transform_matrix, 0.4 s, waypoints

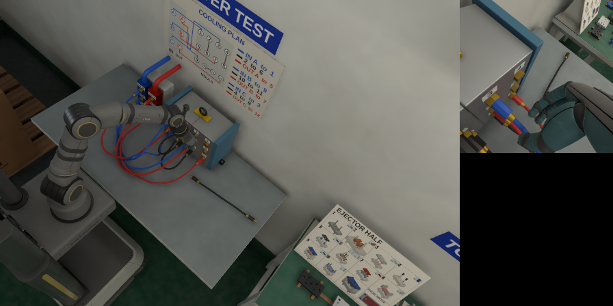R 529 -132 211, 22 38 -90, 7 -92 -38, 24, tips 12 21 105, 17 58 105, 3 58 105. Base. Camera -92 -570 1392, 50 19 -84, 61 -77 19
matrix: 0.972 0.070 0.223 0.529 -0.022 -0.923 0.384 -0.132 0.232 -0.378 -0.896 0.211; gripper: 0.024; thumb: 0.012 0.021 0.105; index: 0.017 0.058 0.105; middle: 0.003 0.058 0.105
base: 0.000 0.000 0.000

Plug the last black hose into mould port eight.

matrix: 0.854 0.513 0.088 0.500 0.459 -0.823 0.335 -0.188 0.244 -0.245 -0.938 0.210; thumb: 0.012 0.021 0.104; index: 0.018 0.058 0.105
base: 0.000 0.001 0.000
